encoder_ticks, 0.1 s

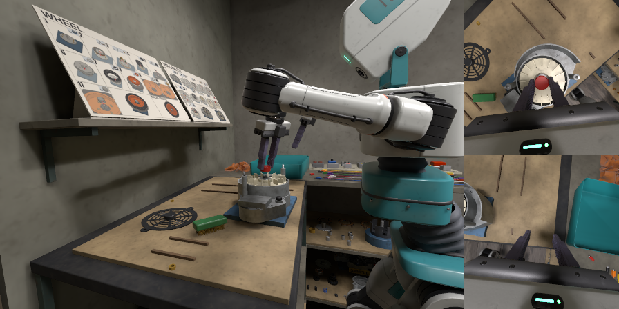R joints 115 76 -86 122 -84 93 -141, 428 -320 1064, 38 5 -93, 14 -99 0, 60. L joints 105 30 -85 110 -87 88 -123, 445 56 1018, 25 -11 -96, -41 -91 0, 36. Torso joints 328. Base. Camera 154 806 1153, 50 -86 -11, -87 -50 -3
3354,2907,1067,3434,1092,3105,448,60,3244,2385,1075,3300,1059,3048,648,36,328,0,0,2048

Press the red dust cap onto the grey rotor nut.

3354,2907,1067,3434,1092,3105,448,60,3240,2385,1073,3301,1056,3046,648,27,328,0,0,2048
